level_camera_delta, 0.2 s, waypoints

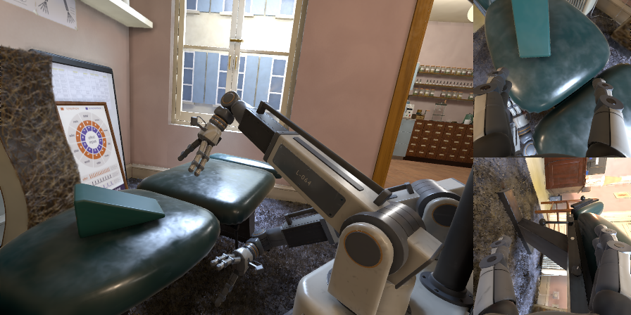R -2 530 574, -61 14 -78, -10 -99 -10, 126, tips 0 -75 145, 12 74 147, -12 74 147. L -137 205 710, -52 81 -29, -48 0 88, 126, tips 0 75 146, 12 -74 147, -12 -74 147. Camera 873, 2 24 97, 100 -10 0

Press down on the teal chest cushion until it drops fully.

done
